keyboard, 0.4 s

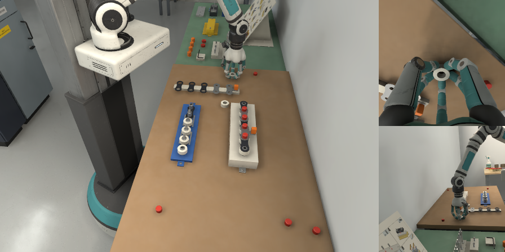R 217 754 1176, 0 100 0, 90 0 -44, 30, tips 0 -23 146, 20 -7 146, 14 18 146, -14 20 147, -23 -7 147. Base. Camera 1620, 0 69 72, 100 0 0

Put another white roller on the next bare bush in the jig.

> a25 r26 s36 e1 x15
